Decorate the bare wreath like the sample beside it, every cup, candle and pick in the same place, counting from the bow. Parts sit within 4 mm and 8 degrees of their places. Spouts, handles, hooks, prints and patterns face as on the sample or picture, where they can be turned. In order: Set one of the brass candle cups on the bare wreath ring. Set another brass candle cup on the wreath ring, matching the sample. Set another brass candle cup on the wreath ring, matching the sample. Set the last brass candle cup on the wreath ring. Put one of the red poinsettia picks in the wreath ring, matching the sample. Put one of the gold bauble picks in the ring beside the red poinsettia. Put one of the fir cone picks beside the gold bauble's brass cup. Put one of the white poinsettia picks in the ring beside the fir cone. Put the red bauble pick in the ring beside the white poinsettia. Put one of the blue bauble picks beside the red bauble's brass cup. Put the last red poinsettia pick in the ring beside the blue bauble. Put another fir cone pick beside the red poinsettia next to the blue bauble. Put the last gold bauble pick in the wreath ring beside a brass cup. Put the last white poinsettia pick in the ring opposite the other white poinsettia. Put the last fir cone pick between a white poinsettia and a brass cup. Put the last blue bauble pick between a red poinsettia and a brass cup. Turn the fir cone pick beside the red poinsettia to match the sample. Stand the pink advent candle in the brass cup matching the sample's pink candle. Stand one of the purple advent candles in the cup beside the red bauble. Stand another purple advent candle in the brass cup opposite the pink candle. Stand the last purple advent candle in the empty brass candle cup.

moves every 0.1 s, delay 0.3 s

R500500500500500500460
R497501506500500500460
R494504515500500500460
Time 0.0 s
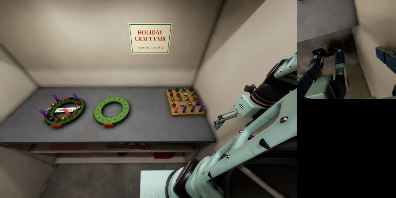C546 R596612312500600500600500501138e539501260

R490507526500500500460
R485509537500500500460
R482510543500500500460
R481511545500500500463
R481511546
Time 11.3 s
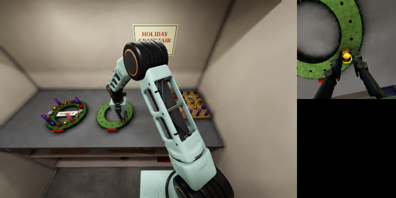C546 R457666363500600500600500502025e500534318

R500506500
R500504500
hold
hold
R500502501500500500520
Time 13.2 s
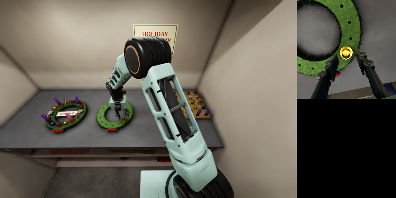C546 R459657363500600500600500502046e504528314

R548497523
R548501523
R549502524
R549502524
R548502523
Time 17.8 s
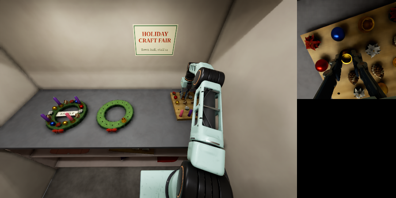C546 R579668421500600500600500501026e562567341

R492461498
R478461497
R463468495
R452480493
R448492492
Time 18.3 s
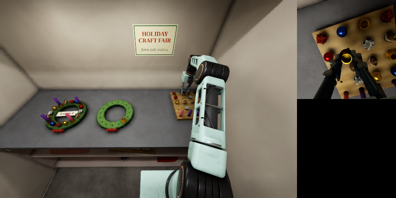C546 R575651420500600500600500501026e559555338

R447498492
R446500492500499500500
R445500492
R446500492
R445500492
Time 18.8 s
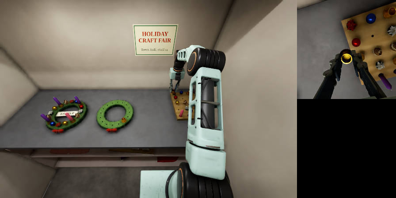C546 R547645416500600500600500502026e546544334

R445499492
R445500492
R445500492e479501499
R446500492500499501500e479502499
R445500492e475503499
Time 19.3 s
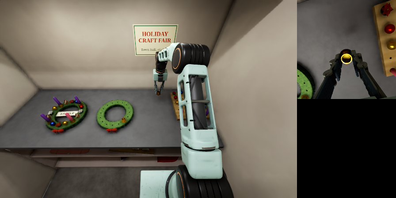C546 R517645412500600500600500502026e531540333

R445500492e473505499
R444500492e473507499
R445500492
R445499492
R447500492
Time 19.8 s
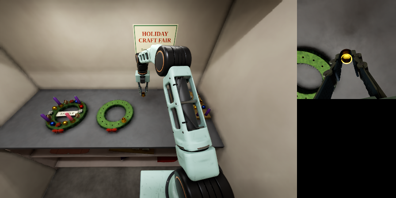C546 R487645408500600500600500503026e518543332

R450500492
R460500494
R473500496
R487500498
R496500499
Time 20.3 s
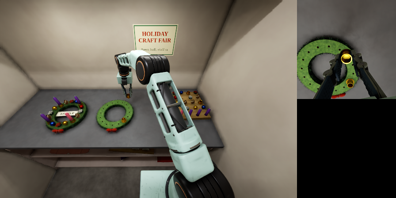C546 R460645403500600500600500503026e503550331

hold
hold
R500510500
R500522500
R500532500
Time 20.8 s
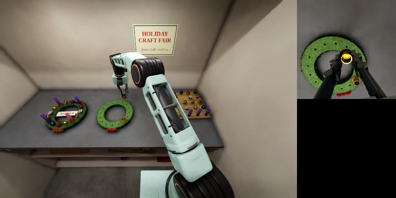C546 R456645403500600501600500503026e501551331

R500533500
R500528499
R500519500
R500513500
R500511500
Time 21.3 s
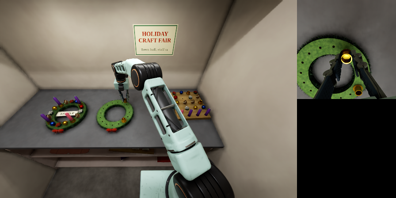C546 R456660403500600500600500503026e500557333

R500507500
hold
hold
R500511500
R500516500
R500519500
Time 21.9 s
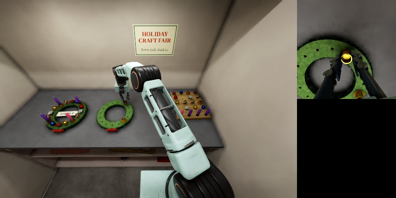C546 R456663403500600501600500503026e499559335

R500521500
R500517500
hold
R500508500
R500505500
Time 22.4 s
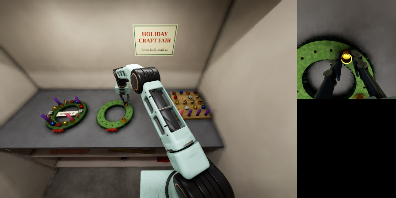C546 R456667403499600501600501503026e499562336

hold
hold
R500502500499500500520
R500500500
hold
hold
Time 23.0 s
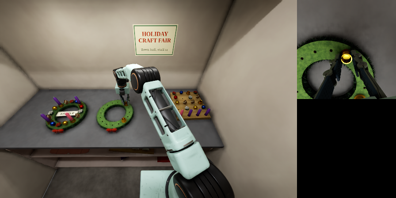C546 R456667403499600501600501503026e499562335

hold
hold
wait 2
R500491500
R501480500
R503469501
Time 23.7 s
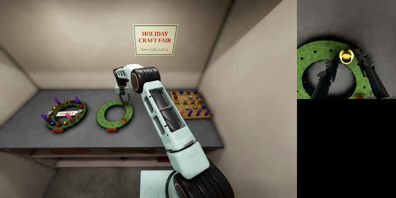C546 R456667403499600500600501503046e499562335

R509464502
R524469506501500500500
R538477509503500500500
R547488512503500500500
R550496512503500500500
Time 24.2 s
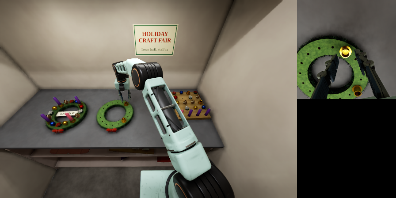C546 R459653404499600501600501503046e503552332

R551501513504500499500
R551501512504500499500
R551501512504500500500
R553501513504500500500
R552502512503500500500
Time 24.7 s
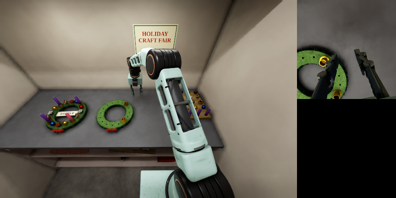C546 R485649410500600507600500503046e517542331

R551501512504500500500e529496501
R552502512504501500500
R552501513504501500500
R550501513504500500500
R550502512504500499500
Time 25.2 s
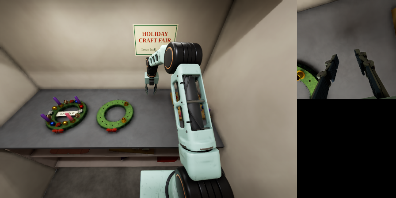C546 R514650416499599515600500503046e533538331

R551502512504500499500
R552501512504500500500
R552501512504500500500
R551501512504500500500
R550501512504501500500
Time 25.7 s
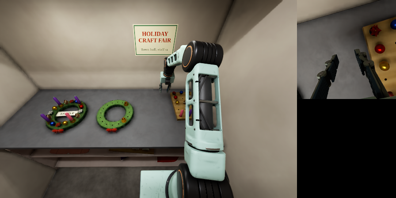C546 R542651423499598522600500503046e547540332

R552502512504501500500
R552501513504500500500
R551501512504500500500
R549501512504500500500
R546501511504500500500
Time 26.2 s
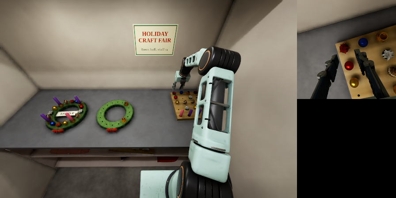C546 R570651430499596528600500502046e562546332

R537501508
R526501505502501499500
R512501503
hold
hold
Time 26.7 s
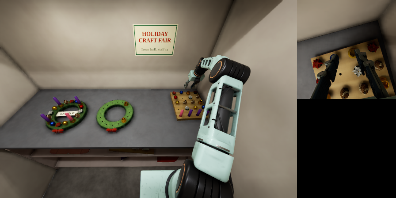C546 R594652435498594533600501502046e573556333

hold
R499510500
R499521500
R499529500
R500529501
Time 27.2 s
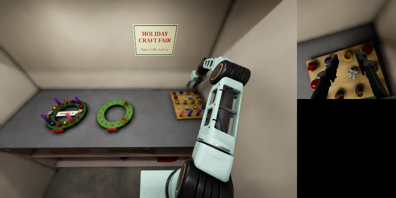C546 R596652436500594535600500502046e573557333

R500524500
R500517500
R500508500
hold
hold
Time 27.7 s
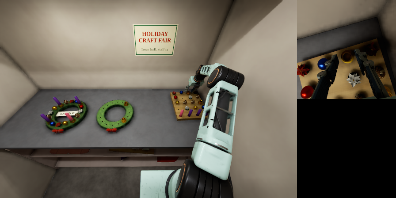C546 R595666436499594534600500502046e574564335

hold
R500500500500500500472
hold
hold
hold
hold
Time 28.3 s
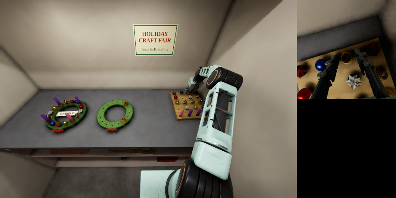C546 R595667436500594534600500502040e574564336

hold
hold
R500500500500500500491
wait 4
R500491500
R500479500
R498467499
